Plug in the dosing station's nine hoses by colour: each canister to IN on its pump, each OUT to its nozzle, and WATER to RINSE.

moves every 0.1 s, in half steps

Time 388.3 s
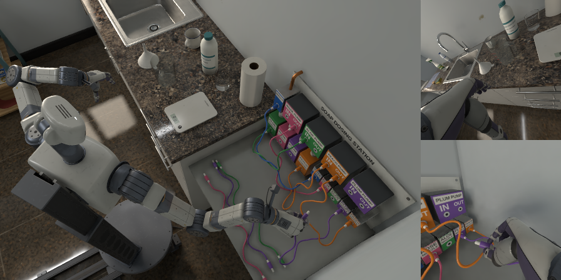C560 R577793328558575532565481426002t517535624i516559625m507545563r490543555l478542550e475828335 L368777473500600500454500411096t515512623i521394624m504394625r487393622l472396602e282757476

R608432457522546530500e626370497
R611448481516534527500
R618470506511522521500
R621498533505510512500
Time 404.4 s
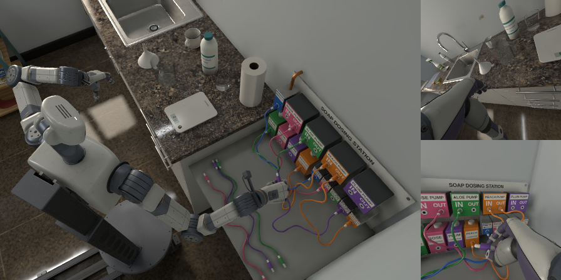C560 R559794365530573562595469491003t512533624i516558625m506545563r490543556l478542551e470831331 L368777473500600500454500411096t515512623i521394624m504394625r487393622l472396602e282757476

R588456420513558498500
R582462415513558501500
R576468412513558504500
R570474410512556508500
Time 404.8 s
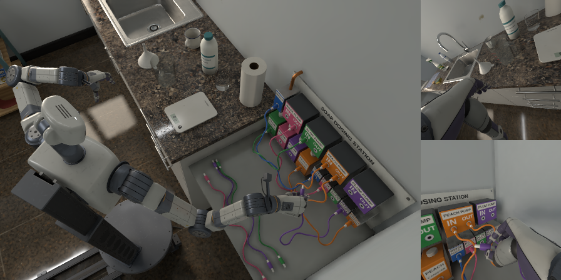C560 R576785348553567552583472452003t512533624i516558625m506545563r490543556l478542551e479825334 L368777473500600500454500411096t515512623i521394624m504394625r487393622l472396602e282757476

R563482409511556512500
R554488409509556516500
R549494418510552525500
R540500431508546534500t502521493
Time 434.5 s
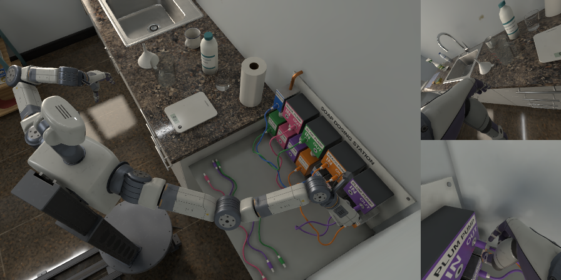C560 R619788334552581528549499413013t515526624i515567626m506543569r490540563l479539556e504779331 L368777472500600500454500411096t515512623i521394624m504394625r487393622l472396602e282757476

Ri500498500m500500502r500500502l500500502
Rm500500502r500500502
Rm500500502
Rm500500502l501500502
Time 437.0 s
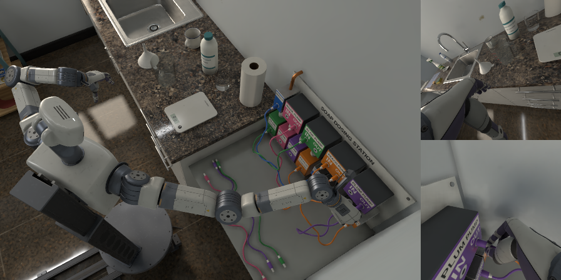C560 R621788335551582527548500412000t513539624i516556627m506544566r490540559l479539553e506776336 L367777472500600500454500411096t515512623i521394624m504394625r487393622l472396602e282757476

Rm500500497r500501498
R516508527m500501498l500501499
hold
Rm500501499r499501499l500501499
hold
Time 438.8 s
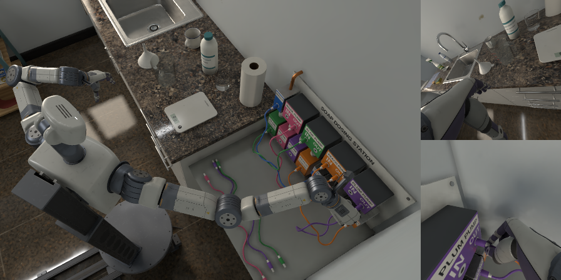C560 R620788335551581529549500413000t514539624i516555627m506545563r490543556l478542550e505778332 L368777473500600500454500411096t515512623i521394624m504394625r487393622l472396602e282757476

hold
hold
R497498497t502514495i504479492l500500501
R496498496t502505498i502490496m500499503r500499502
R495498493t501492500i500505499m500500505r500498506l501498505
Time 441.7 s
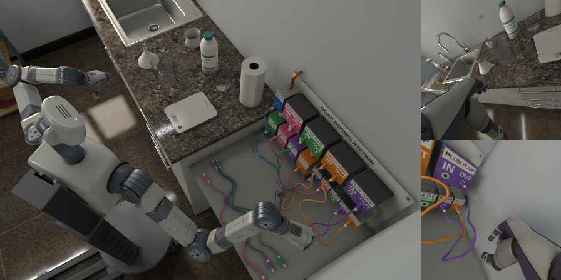C560 R572797310527595487590470468016t515525625i515568625m507543574r490540566l479539560e479812309 L368777473500600500454500411096t515512623i521394624m504394625r487393622l472396602e282757476

R441580479457466512500
R439582478457466512500e410538454
R436584478457466512500e404530452
R436584478457464512500e401522452
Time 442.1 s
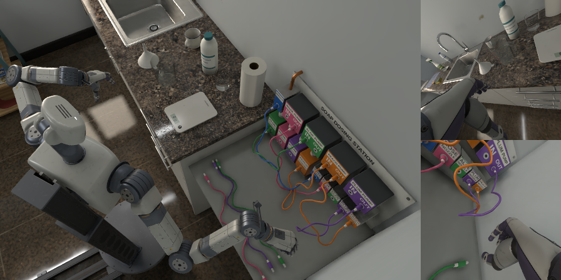C560 R559814305525590464597474500016t515525625i515568625m507543574r490540566l479539560e461820301 L368777473500600500454500411096t515512623i521394624m504394625r487393622l472396602e282757476

R441580479457466512500e405512456
R455570481457466512500e421498456
R482552490457466510500e452482460
R507532498458466508500
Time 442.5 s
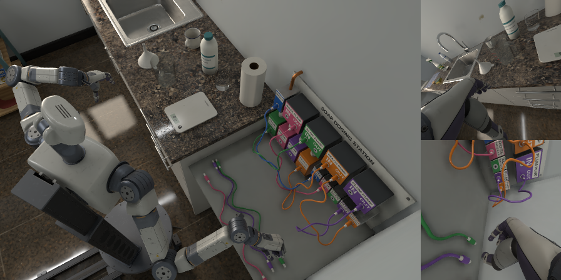C560 R552826302529578445594486530016t515525625i515568625m507543574r490540566l479539560e445820292 L368777473500600500454500411096t515512623i521394624m504394625r487393622l472396602e282757476

R524520503458466508500
R529522504462470506500
R521540503473480503500
R511546502486490501500
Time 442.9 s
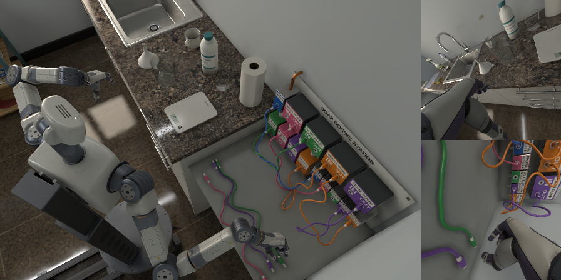C560 R557832302537565434588499548016t515525625i515568625m507543574r490540566l479539560e446815288 L368777473500600500454500411096t515512623i521394624m504394625r487393622l472396602e282757476

R504532501494496500500
hold
hold
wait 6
R501500501
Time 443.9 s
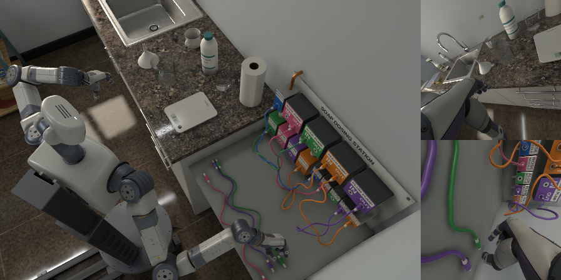C560 R557834302538564433587500549016t515525625i515568625m507543574r490540566l479539560e445816288 L368777473500600500454500411096t515512623i521394624m504394625r487393622l472396602e282757476

hold
hold
hold
R501514501500502500500
R503530503500504500500
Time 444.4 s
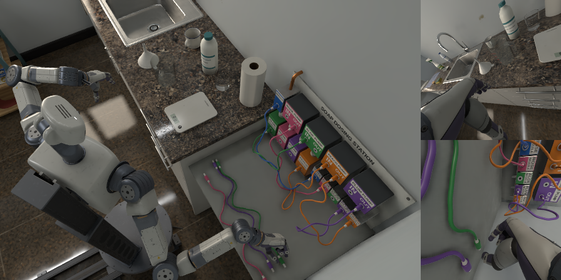C560 R558835302537564433587500548016t515525625i515568625m507543574r490540566l479539560e446816289 L368777473500600500454500411096t515512623i521394624m504394625r487393622l472396602e282757476

R501536501
R501530501
R500524500
R500514500
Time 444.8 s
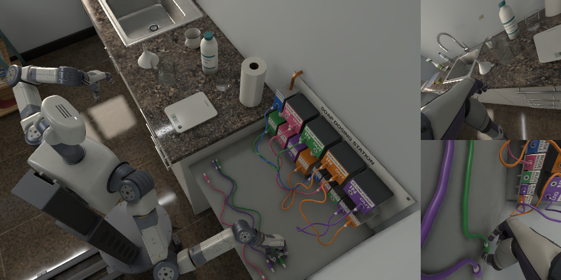C560 R558841302536564432588500547016t515525625i515568625m507543574r490540566l479539560e445819291 L368777473500600500454500411096t515512623i521394624m504394625r487393622l472396602e282757476

R500506500
hold
hold
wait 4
Re499508507
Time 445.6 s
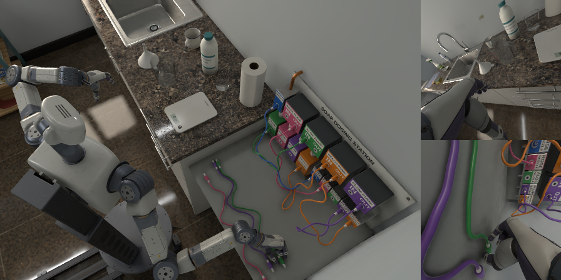C560 R558842302536564432588500547016t515525625i515568625m507543574r490540566l479539560e445819291 L368777473500600500454500411096t515512623i521394624m504394625r487393622l472396602e282757476

Re494530527
Re493546547
Re493552558
Re495548560
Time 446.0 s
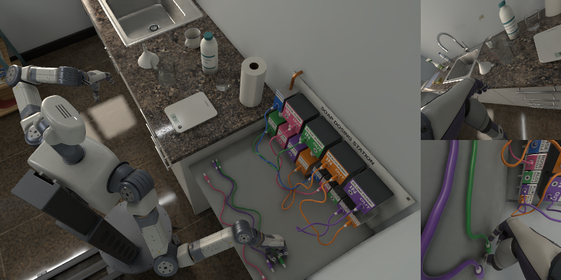C560 R558842302536564433588500547015t515525624i515568625m507543574r490540566l479539560e444826299 L368777473500600500454500411096t515512623i521394624m504394625r487393622l472396602e282757476

Re496542558
hold
hold
hold
R500502497t501506500i500495500
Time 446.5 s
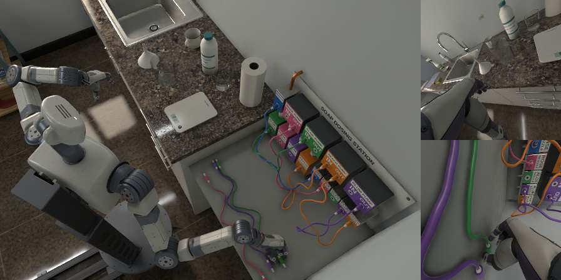C560 R558842302536564432588500547015t515525624i515568625m507543574r490540566l479539560e443832306 L368777473500600500454500411096t515512623i521394624m504394625r487393622l472396602e282757476

R498504496
Rt500505500i500495500
Rt500505500i500495500
Rt501505500i501494500
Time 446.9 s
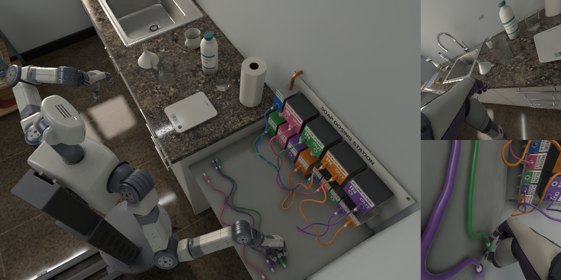C560 R558842302537564432588500547007t514531625i515564626m507543574r490540566l479539560e443832306 L368777473500600500454500411096t515512623i521394624m504394625r487393622l472396602e282757476

Rt501505500i501494500
Rt501505500i501492500
Rt501501499i501495499
Rt501510497i502488496m500500499r500500499l500500499
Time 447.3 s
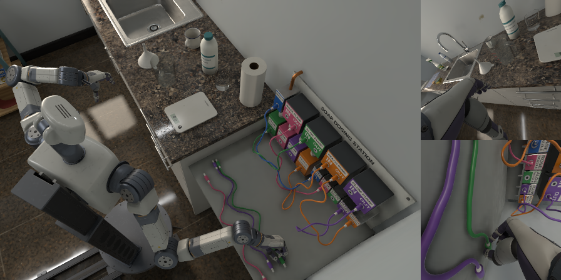C560 R558842302537564432588500547004t515533625i515561627m507543574r490540566l479539560e443832306 L368777473500600500454500411096t515512623i521394624m504394625r487393622l472396602e282757476

R500502497t502520492i504479491m500500497r500500497l501500497
R499480499500502503500t503527489i505473488
R497454500500504506500m500500497r500500497
R488428505498512517500t502523491i503478490m500500497r500500497l501500497
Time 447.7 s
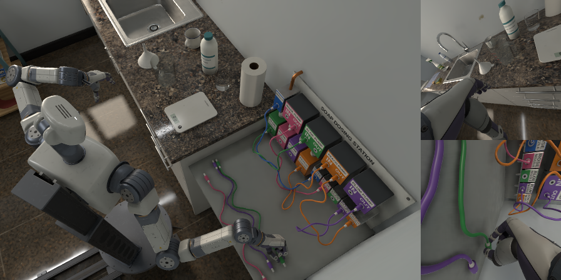C560 R557836302533565432589502546001t515535624i516560626m507543571r490540563l479539557e445831305 L368777473500600500454500411096t515512623i521394624m504394625r487393622l472396602e282757476

R476418508497518530500t502515495i502485494m500500497
R468418517495508541500t501513496i502487496m500500497r500500497
R465426525493492547500t502516495i503484495m500500497r500500497l500500498
R469444531493474544500t502519493i503481493m500500497l500500498
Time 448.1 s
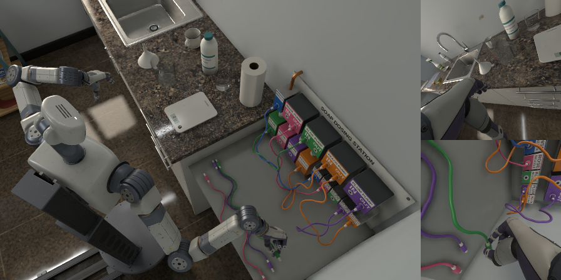C560 R550821306514569429585528544002t515535624i516560626m507544567r490540559l479539554e459822302 L368777473500600500454500411096t515512623i521394624m504394625r487393622l472396602e282757476

R478462534494460537500t503521492i504478491m500500497r500501497
R486478533496450529500t503523491i504476490m500500497l500501498
R492488533498448523500t503526489i505474488m500501498
R495496533501446517500m500501498r499501499
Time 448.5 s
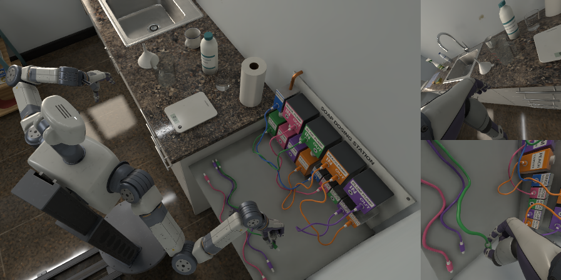C560 R548817313524570433559544568001t514535624i518560626m507544564r490541557l479540552e464816299 L368777473500600500454500411096t515512623i521394624m504394625r487393622l472396602e282757476

R496500534502444515500t504525490l500501499
R498502533501444511500r499502499
R499504531500444508500e501498499
R502506531500442506500
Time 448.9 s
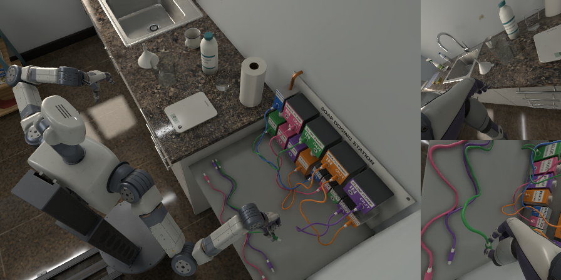C560 R548818320543573447524547585002t514535624i516559626m507545563r490542556l478541551e464815298 L368777473500600500454500411096t515512623i521394624m504394625r487393622l472396602e282757476

R505508531500442503500
R507508531499444499500
R513510530497444497500
R522510533495442493500
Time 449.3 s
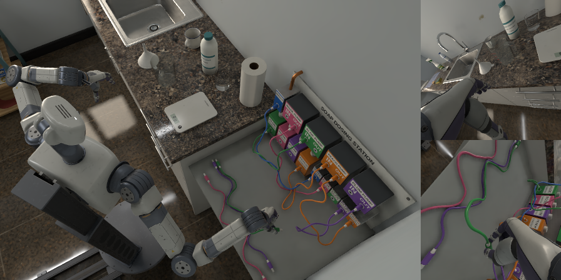C560 R551819327561572467489549587002t514535624i516559626m507545563r490543556l478541551e464814297 L368777473500600500454500411096t515512623i521394624m504394625r487393622l472396602e282757476

R530508535495444490500
R545508537495446485500
R558504541495448479500t505522491i503478491l500501500
R570500544494456476500t505520492i503481492
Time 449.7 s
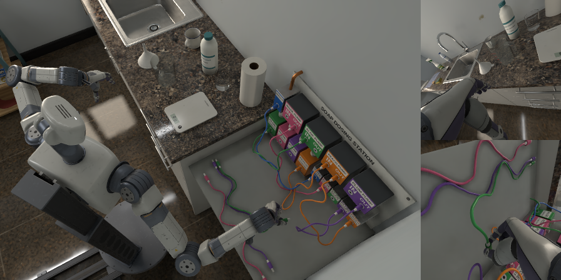C560 R562820336577563491464555576002t515535624i515559626m507545563r490543556l478542551e468811297 L368777473500600500454500411096t515512623i521394624m504394625r487393622l472396602e282757476

R576496544496466475500t505522491i504479491
R582494541499478480500t503524490i505476490
R586494536499488489500t501525490i505474489
R588492533500494494500
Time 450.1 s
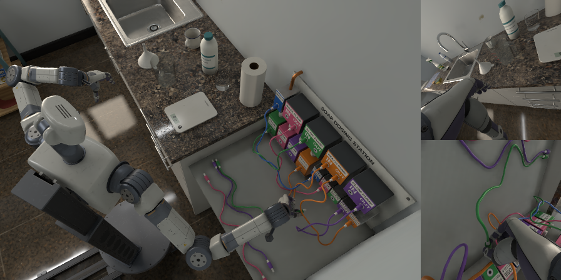C560 R579819344584554501461560569001t518536624i515560626m507545563r490543556l478542551e478805302 L368777473500600500454500411096t515512623i521394624m504394625r487393622l472396602e282757476

R590494532
R589496529
R589496529
R577496528
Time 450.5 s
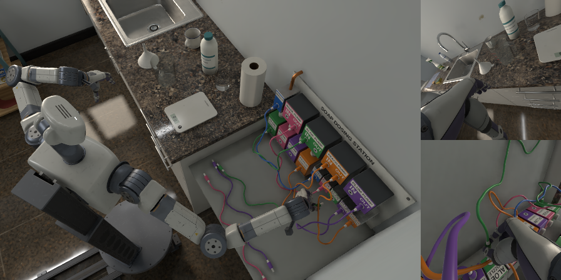C560 R597818350585553502460561569001t518536624i515560626m507545563r490543556l478542551e491793310 L368777473500600500454500411096t515512623i521394624m504394625r487393622l472396602e282757476

R562496526
R536496516
hold
Rt499522491i504476490
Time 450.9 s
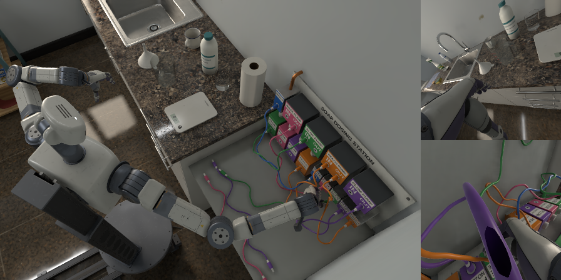C560 R604818353585553502461561569001t518536624i515560626m507545563r490543556l478542551e497785316 L368777473500600500454500411096t515512623i521394624m504394625r487393622l472396602e282757476

Rt499519493i504479492
Rt499521492i503476490
Rt501523490i499474488
Rt503525490i502472488
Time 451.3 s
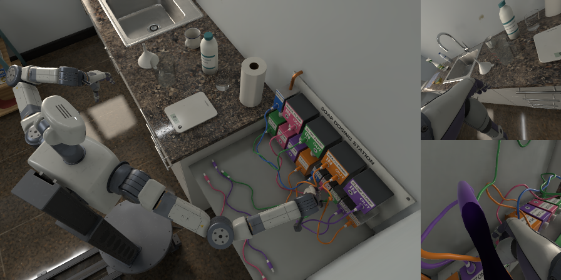C560 R604818353585553502461561569001t515536624i516560626m507545563r490543556l478542551e497786316 L368777473500600500454500411096t515512623i521394624m504394625r487393622l472396602e282757476

hold
hold
hold
hold
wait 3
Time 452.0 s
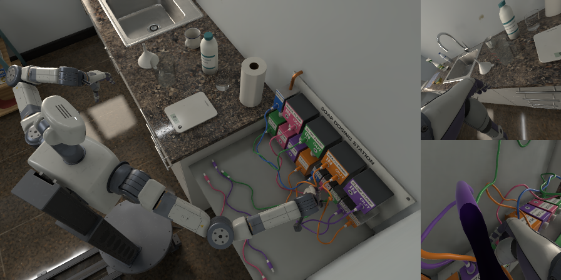C560 R604818353585553502461561569001t515536624i516560626m507545563r490543556l478542551e497786315 L368777473500600500454500411096t515512623i521394624m504394625r487393622l472396602e282757476

R504500501500498503500
R506500503
R509498502499498501500
R507500504
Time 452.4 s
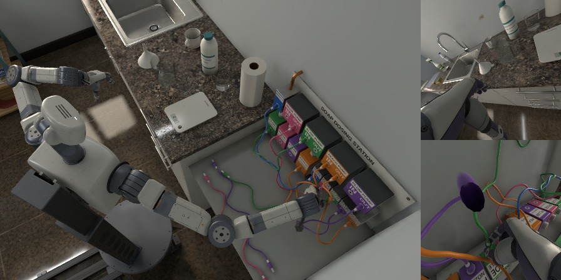C560 R605818353584554503459560568001t515536624i516560626m507545563r490543556l478542551e499784317 L368777473500600500454500411096t515512623i521394624m504394625r487393622l472396602e282757476

R509498505499500501500
R507500504
R506498503
hold
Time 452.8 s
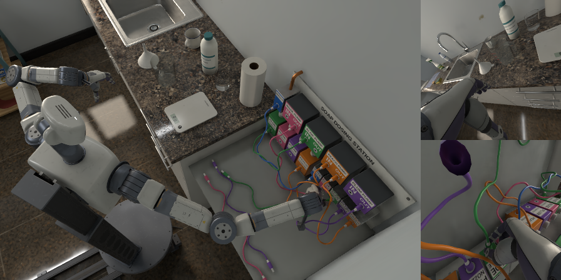C560 R606818354584554503459561568001t515536624i516560626m507545563r490543556l478542551e500783319 L368777473500600500454500411096t515512623i521394624m504394625r487393622l472396602e282757476

hold
R503500503t503527488i505471486
R507500504t503528488i505470486
R512498505
